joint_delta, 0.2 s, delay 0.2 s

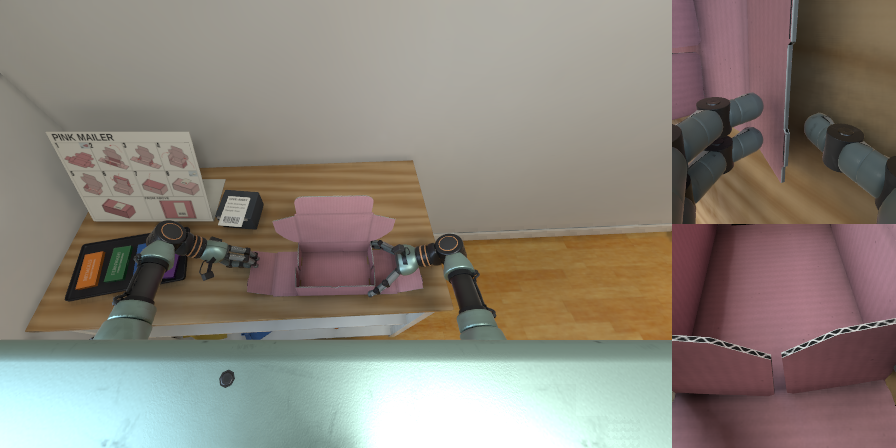R joints -1 9 77 70 -85 -13, 396 -101 37, 1 86 -50, 100 -1 0, 126, tips 0 -83 141, 12 76 145, -12 74 146. L joints 1 27 78 70 -86 -100, 408 266 33, 1 -68 -73, -2 73 -68, 24, tips 0 21 145, 12 -20 147, -12 -20 147. Torso joints 825. Base. Head 0 60. Camera 117 1 770, 51 0 -86, 0 -100 0

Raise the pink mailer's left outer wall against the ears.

R507497483495498500500t500524509i500489504m500468507 L494482508484512505485t500492500i500508499m500508499 B500500500
